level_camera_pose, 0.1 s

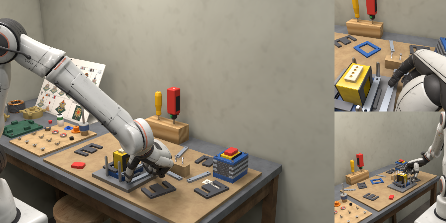R -101 645 1233, -35 86 36, 72 1 69, 45, tips 22 19 177, 22 109 178, 9 62 92, -14 58 82, -30 58 74. Base. Camera 1496, -1 33 94, 100 2 0
R475661558465586536572501569045t500500500i500500500m500500500r500500500l500500500 B500500500

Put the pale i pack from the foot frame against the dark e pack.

R475659558466588534572501569030t501520498i501481497m500502498r500501498l500501498
